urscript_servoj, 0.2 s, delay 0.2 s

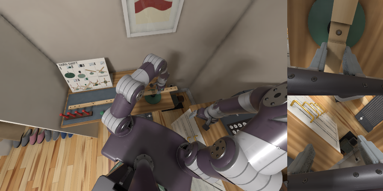R joints 10 4 27 130 3 19 -13, 325 -229 244, -1 1 -100, 0 100 1, 94. L joints -13 46 30 73 -7 32 -36, 507 106 104, -4 7 -100, 81 58 1, 36. Torso joints 815. Base. Camera 36 27 876, 43 20 -88, 42 -91 -1
servoj([0.1766, 0.0642, 0.4716, 2.2665, 0.0460, 0.3288, -0.2219]) # right
rq_move(0) # right
servoj([-0.2244, 0.8091, 0.5294, 1.2754, -0.1201, 0.5671, -0.6241]) # left
rq_move(158) # left
set_torso([0.815])
set_base([0.000, 0.000, 0.0000])

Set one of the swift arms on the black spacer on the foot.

servoj([0.1748, 0.0649, 0.4715, 2.2658, 0.0444, 0.3289, -0.2186]) # right
servoj([-0.2178, 0.8627, 0.5332, 1.2420, -0.1265, 0.5445, -0.6239]) # left
rq_move(254) # left
set_base([0.000, 0.000, -0.0005])
